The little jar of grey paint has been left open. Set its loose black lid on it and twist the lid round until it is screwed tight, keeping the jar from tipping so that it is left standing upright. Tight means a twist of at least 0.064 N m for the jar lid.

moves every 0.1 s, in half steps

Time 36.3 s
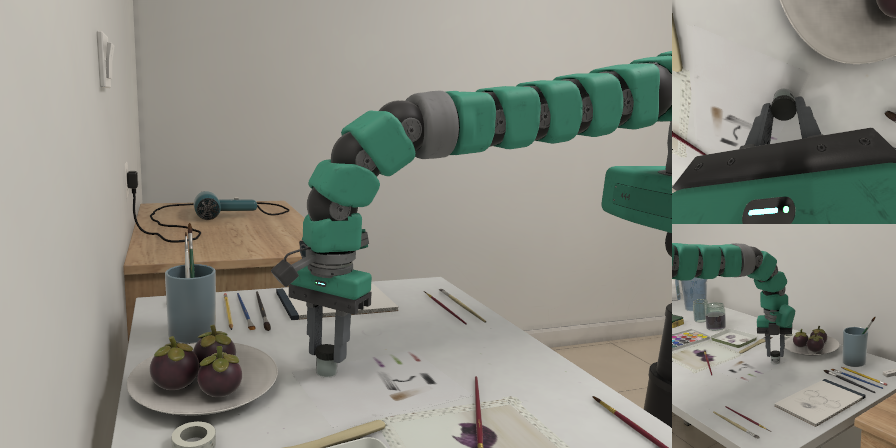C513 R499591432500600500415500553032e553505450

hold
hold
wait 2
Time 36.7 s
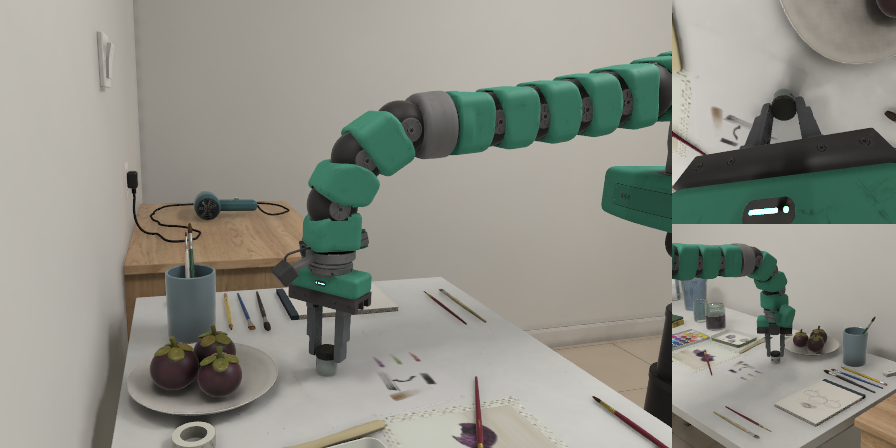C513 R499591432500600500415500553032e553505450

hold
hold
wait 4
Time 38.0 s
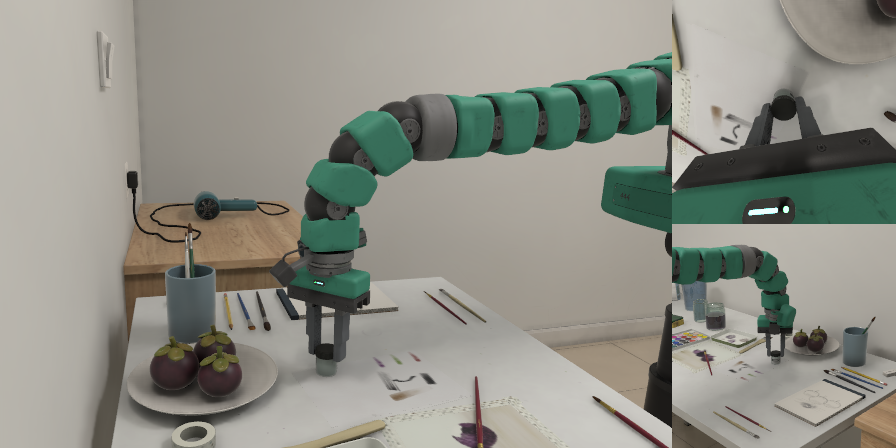C513 R499591433501600501415501552032e553507451

R500490503499440501500
R500490503499412501500
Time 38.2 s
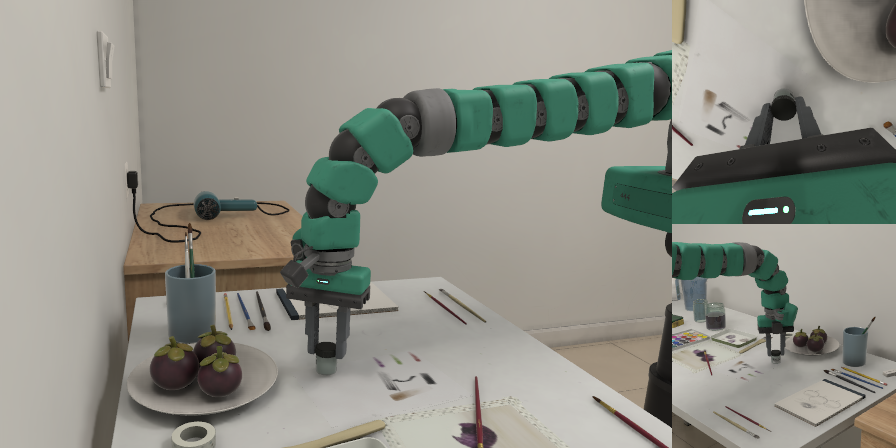C513 R499590433501600500403501523032e552505452

R499492507500394500500
R500492508500388500500
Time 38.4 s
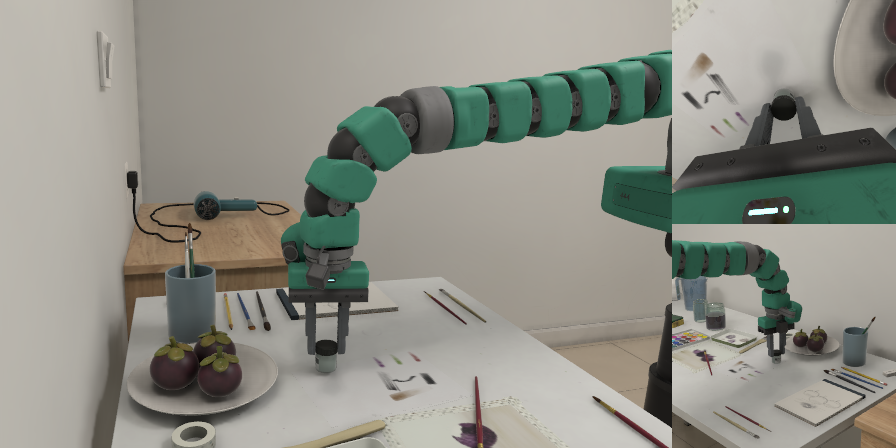C513 R498590434501600501400501492032e551504453

R500494508497388500500
R500494511497388500500
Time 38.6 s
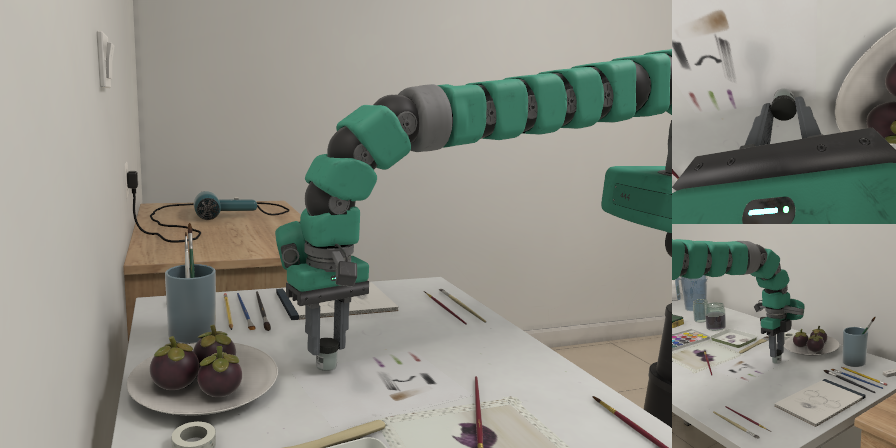C513 R498589435501600501419501441032e551503456

R499494510497386500500
R499494510497388500500e497520527
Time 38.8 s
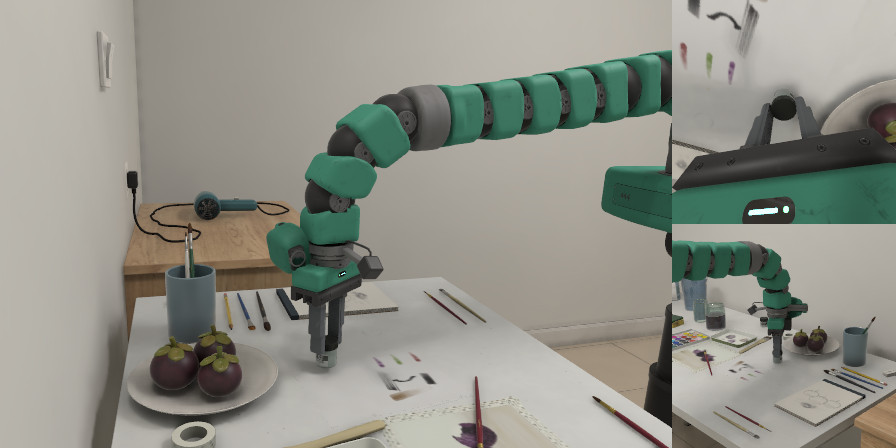C513 R498589436500600501452501412032e550503458

R499496513499388499500e501524525
R502498513499388499500e501520520
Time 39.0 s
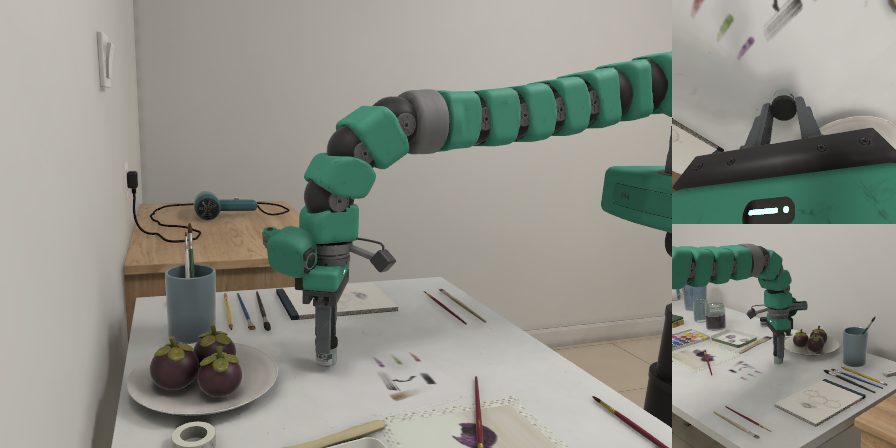C513 R498589437501600501482501402032e550506461

R500496511497386500500e499512518
R499498513497386500500e501512520
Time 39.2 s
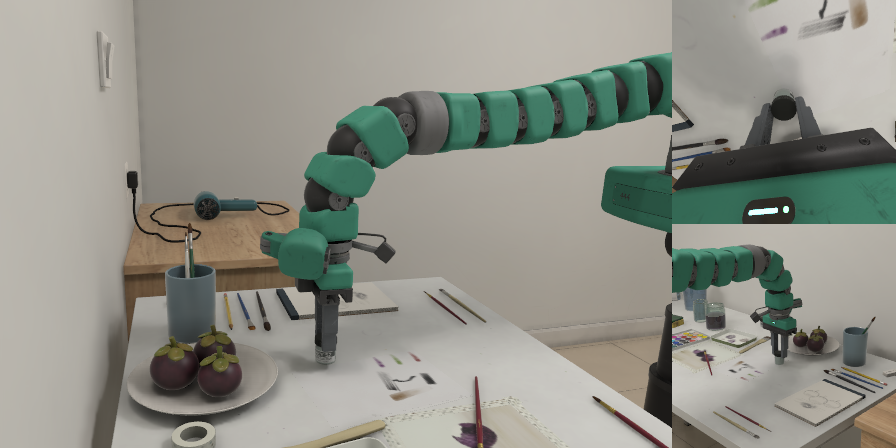C513 R498589439501600500536500407032e550507463

R500498511500386500500e503512514
R500500511500386500500
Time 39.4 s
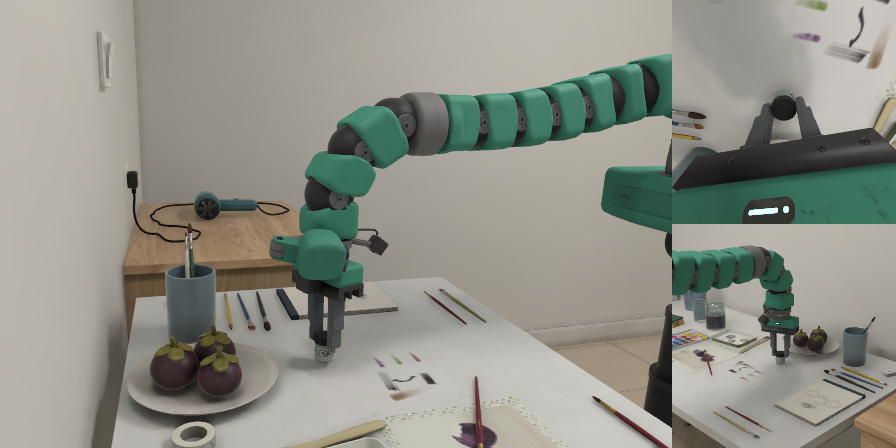C513 R498589440500600501572500431032e550507465

R502502513499386499500
R500500511499386499500
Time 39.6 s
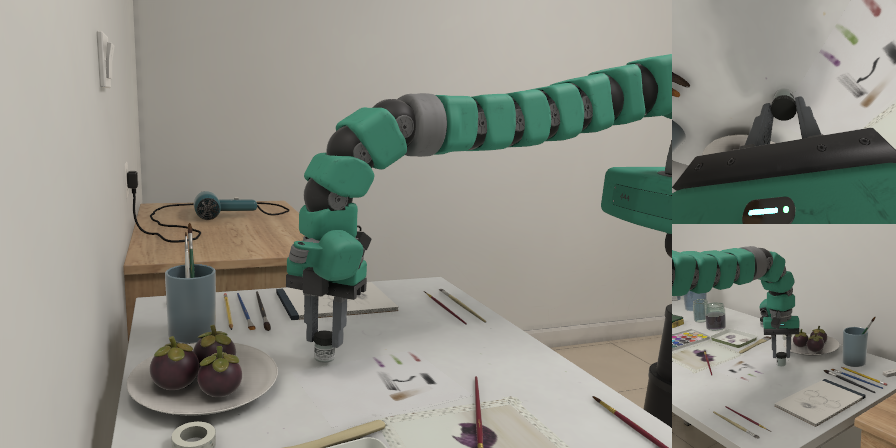C513 R498589441500600500590500457032e550508466

R500500511500386500500
R500502508500388500500
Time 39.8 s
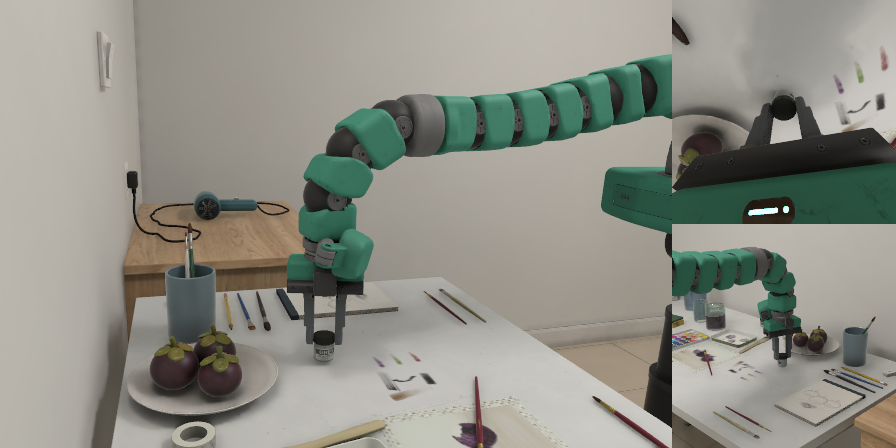C513 R497590442501600500599499511032e550508467

R502502507500390500500
R502502504500412500500e496482496
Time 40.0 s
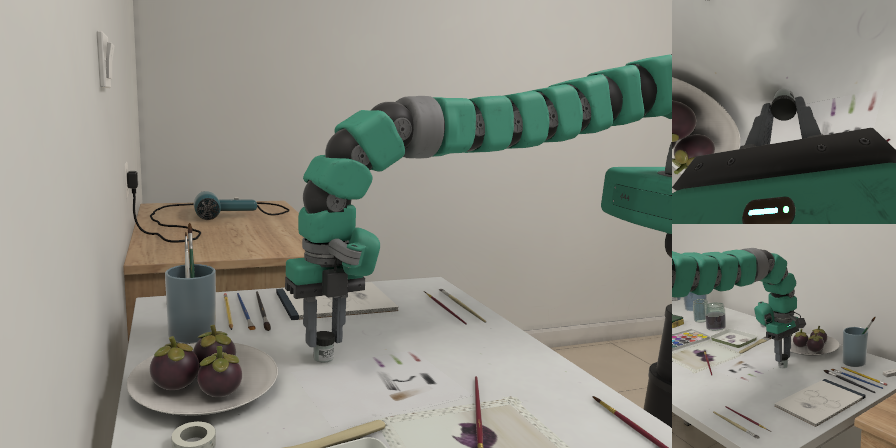C513 R497590443501600500591499541032e550508467

R502502504500438500500e494474492
R500510503500470500500
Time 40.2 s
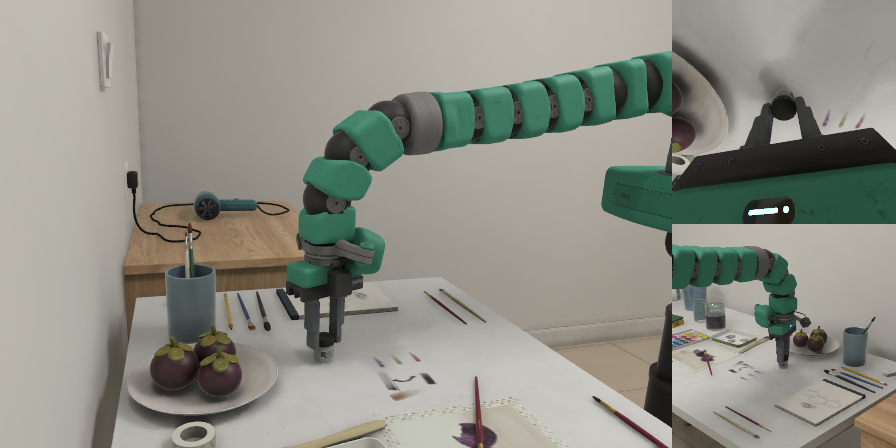C513 R497591443501600500576499565032e549505466

R501522501501504501500
R501524501503550500500
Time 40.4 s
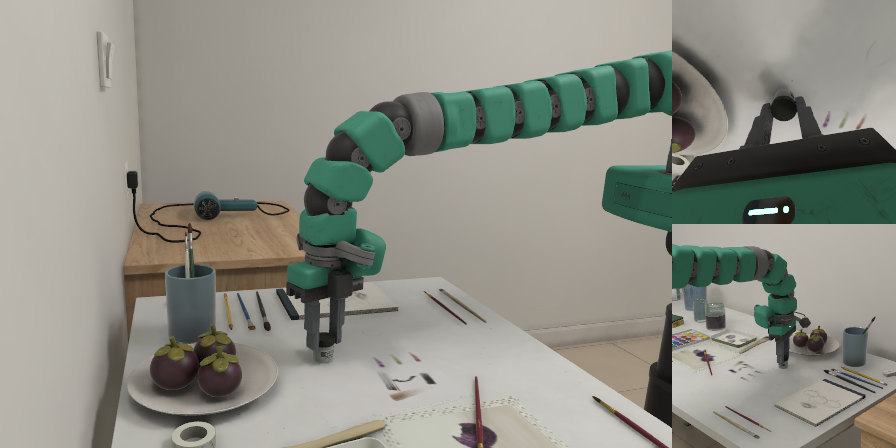C513 R497592443500600500581500559033e549506466

R501522501501590499500
R501518501501610499500
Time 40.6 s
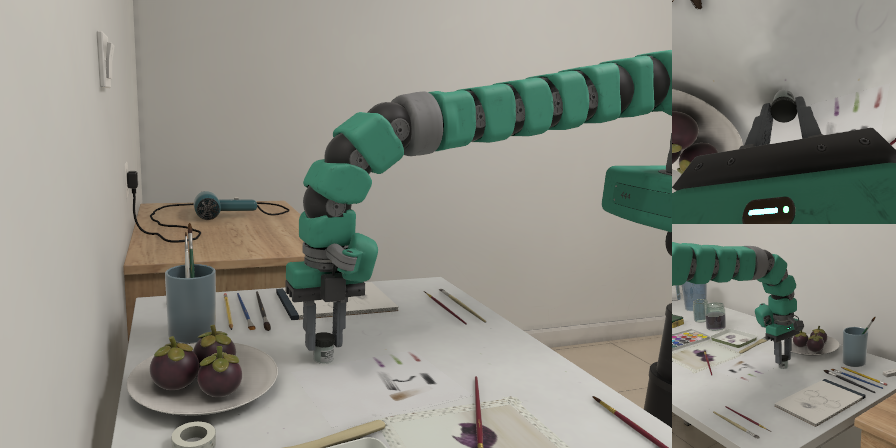C513 R497592443501600501594499534032e549505464

R501518501500612500500
R503518503500612500500
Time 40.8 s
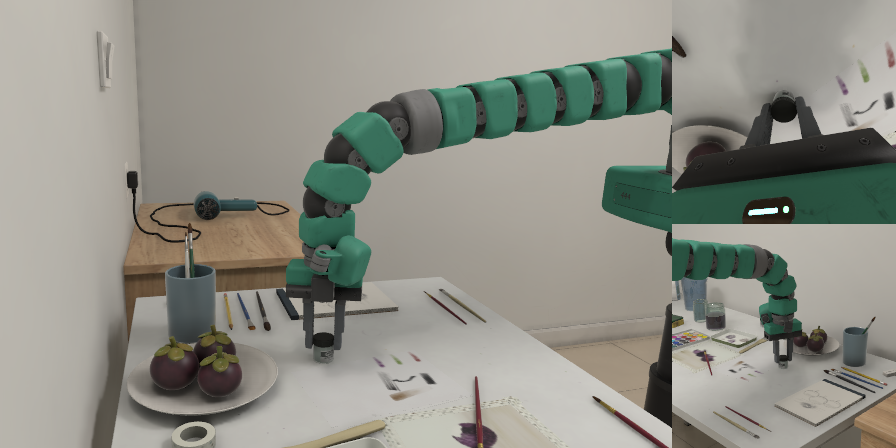C513 R497592443500600500598500482032e549503463

R503516503500608500500
R503516503501582499500
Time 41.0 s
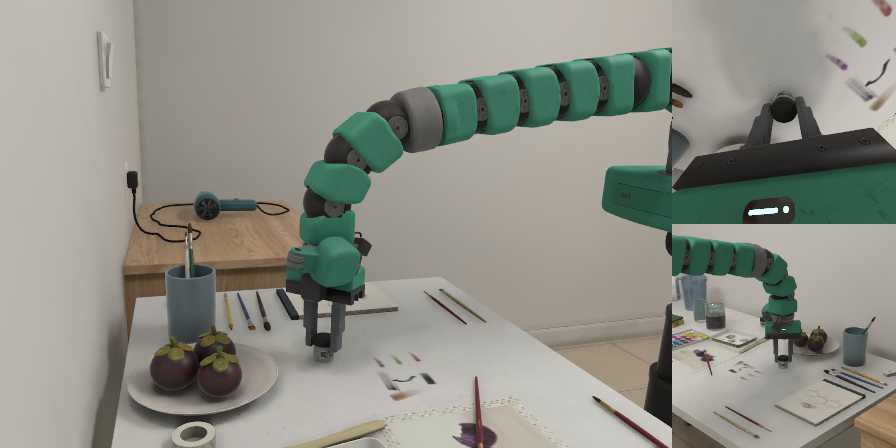C513 R497592443500600500585500447032e549502461

R503516503501554499500
R503516503501542499500
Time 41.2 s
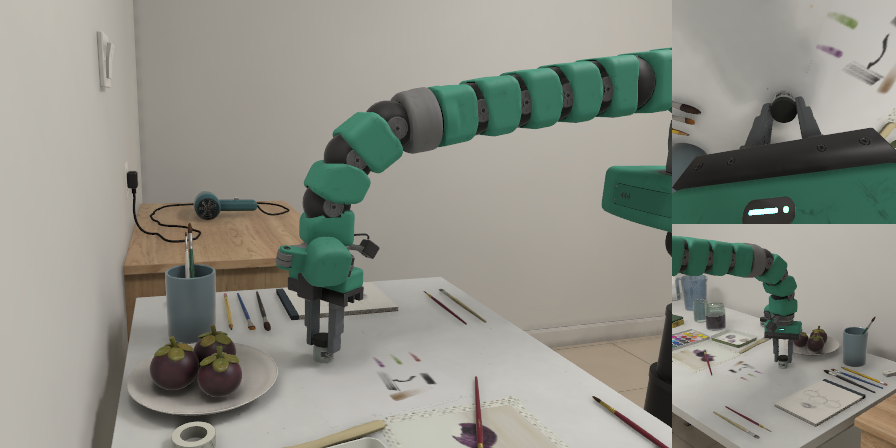C513 R497592443501600500575499434032e549502460

R503516503501538499500
R503516503503538500500
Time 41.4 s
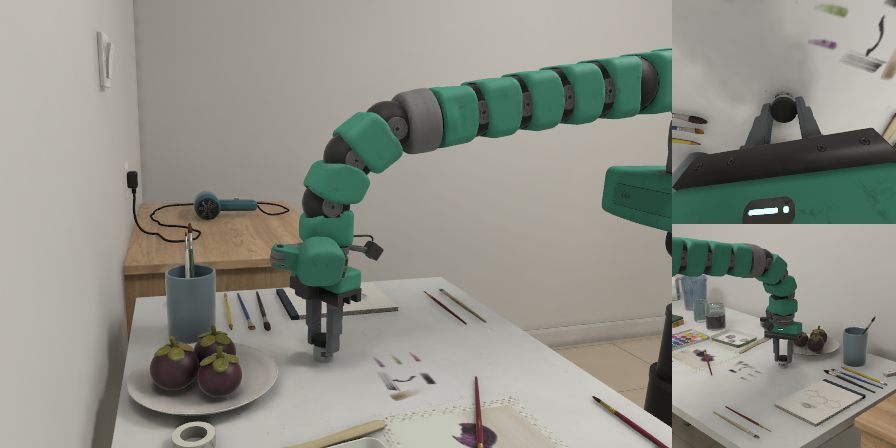C513 R497592443501600500568499426032e549503459

R503516503503544500500
R503516503501570499500
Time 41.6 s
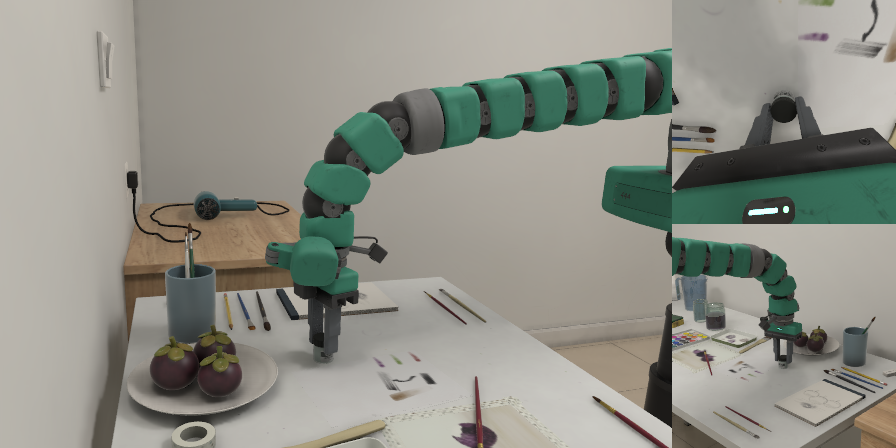C513 R497592443501600500549500413032e550503458

R503516503500598500500
R503516503501610501500
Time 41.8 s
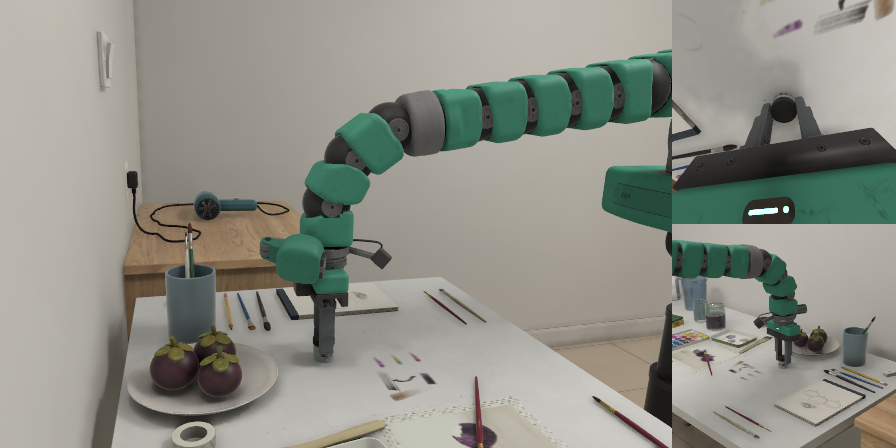C513 R497592443500600499512499401032e551504457

R503516503503610500500
R503516503503608500500e501526496
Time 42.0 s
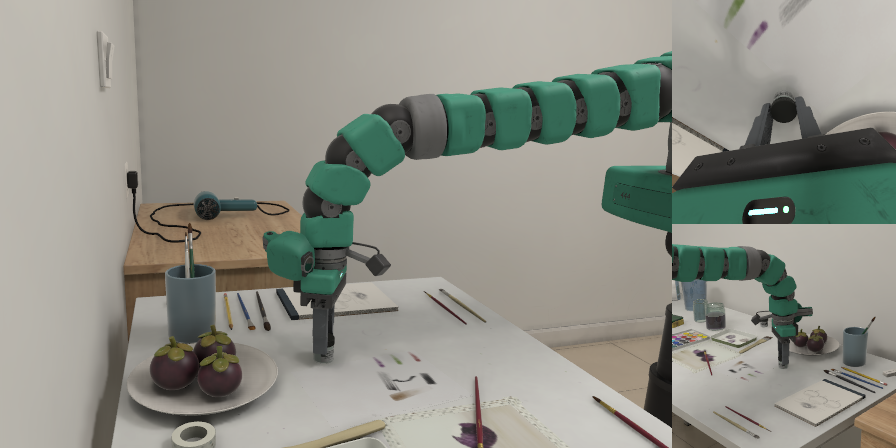C513 R497592443501600500481500402032e552506456

R503516503503604500500
R503516503501604499500
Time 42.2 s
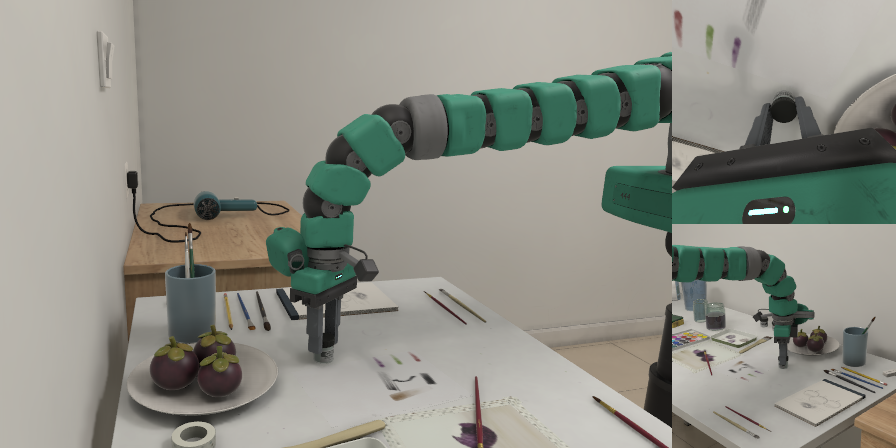C513 R497593443501600500437500422032e552506456

R503516503501602499500e506520500
R503516503501602501500e497502500
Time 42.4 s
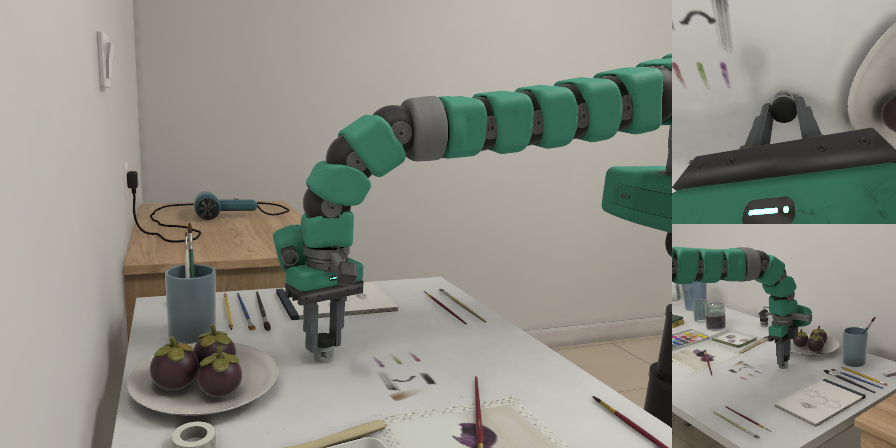C513 R497593443500600500417500444032e552507456

R501516501501602499500e501514501
R501516501501602499500e497516503
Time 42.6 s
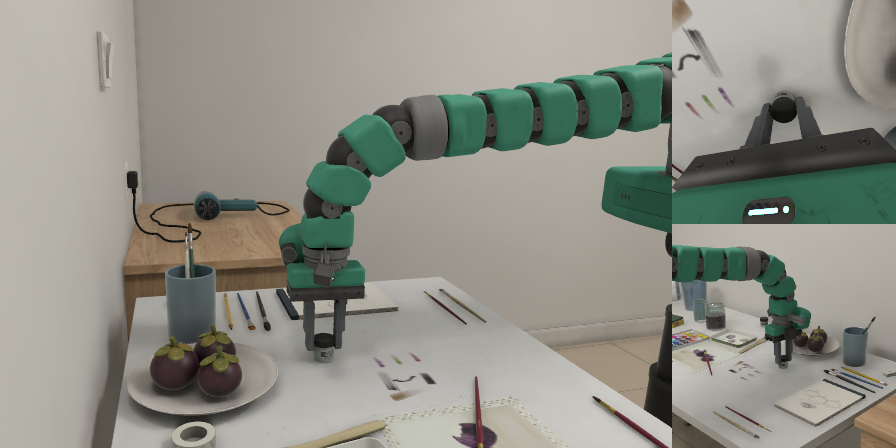C513 R497593443500600500401500488032e552506456

R501516501501602499500e500518503
R501516501501604499500e501520501
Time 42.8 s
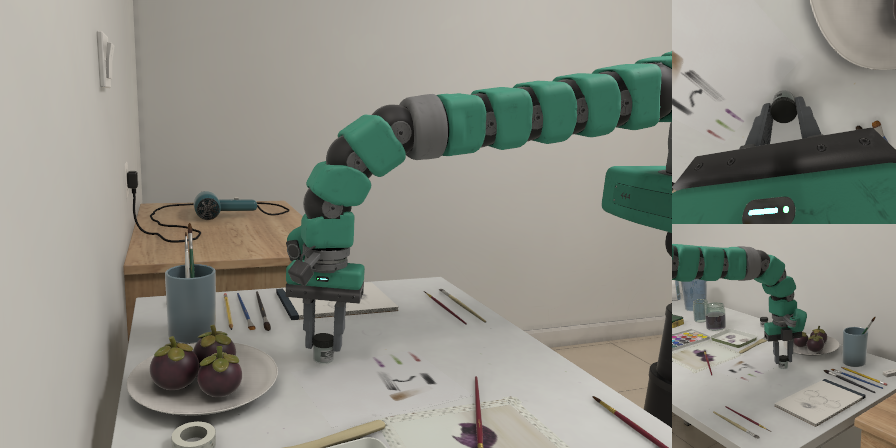C513 R497593443500600500404500527032e552506456

R501516501501602499500e501520501
R501516501501594499500
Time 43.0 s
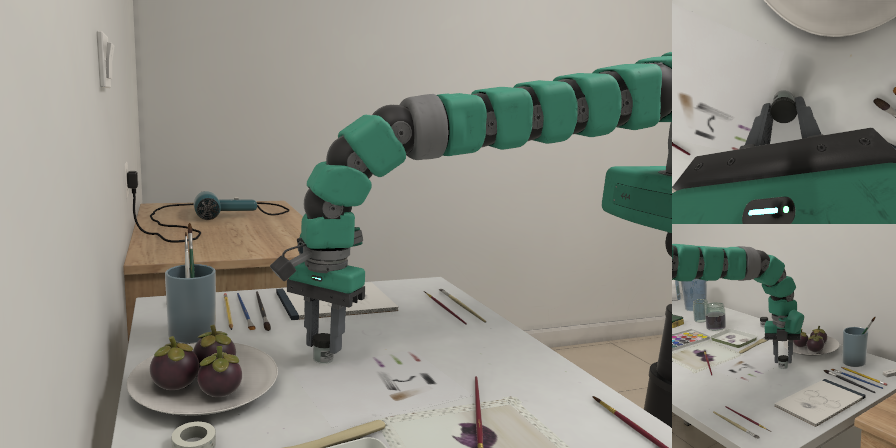C513 R497593443500600500420500560032e552506456

R501514501501560499500
R501514501501522499500
